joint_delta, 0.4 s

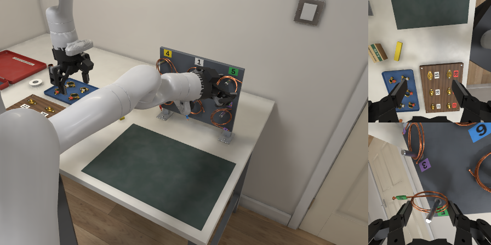R joints 78 64 55 56 19 24 85, 681 278 246, 93 19 -32, -7 93 35, 69. L joints -5 7 46 113 -5 63 -66, 285 561 187, 0 0 -100, -87 -50 0, 85. Camera 205 -308 687, 39 68 -62, 88 -47 5

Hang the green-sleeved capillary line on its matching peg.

R501503502502500495496517 L500501500500499500501500
